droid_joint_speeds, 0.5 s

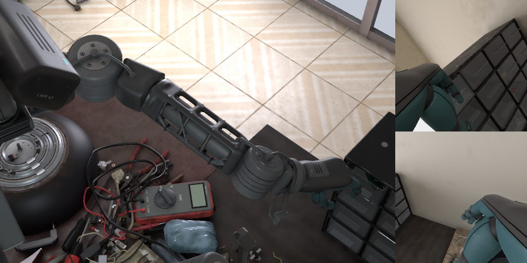R joints 4 107 19 144 -101 93 -43, 402 -337 365, 39 20 -90, 30 -95 -8, 96, tips 15 -12 123, 21 106 124, 4 106 125, -13 107 122. L joints 92 2 -104 70 32 -50 84, 689 -147 224, 41 -14 -90, -87 25 -43, 21, tips 15 -22 124, 15 -72 125, 6 -44 74, -10 -40 66. Torso joints 332. Base. Camera 119 -553 1262, 31 53 -79, 86 -51 0

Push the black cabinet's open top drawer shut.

[0.00, 0.01, 0.01, 0.00, 0.00, 0.00, 0.00, 0.00, 0.000, 0.000, 0.000, 0.000, 0.000, 0.000, 0.000, 0.000, 0.000, 0.000, 0.000, 0.000, 0.00, -0.02, 0.00, -0.12, 0.04, 0.07, -0.06, 0.78, 0.000, 0.000, 0.000, 0.000, 0.000, 0.000, 0.000, 0.000, 0.000, 0.000, 0.000, 0.000, -0.001, 0.000, 0.000, 0.000]
